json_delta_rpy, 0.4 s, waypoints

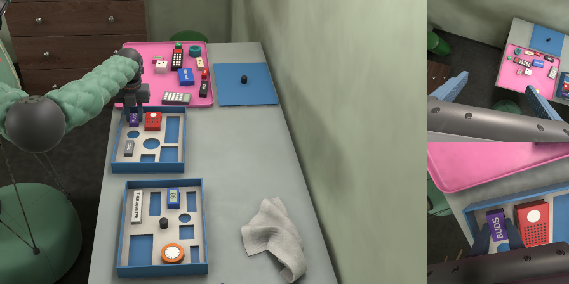R 587 -198 30, 0 0 -100, 99 -12 0, 29. L 583 386 478, 43 0 -90, 0 -100 0, 110. Base. Camera 659 -1447 966, 12 75 -65, 99 -14 2

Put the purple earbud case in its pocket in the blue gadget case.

{"right": {"position": {"x": -0.2, "y": 0.1, "z": -1.7}, "rotation": {"roll": -0.1, "pitch": 0.1, "yaw": 0.0}, "grip": 0.40}, "left": {"position": {"x": 0.4, "y": -0.1, "z": -0.1}}}
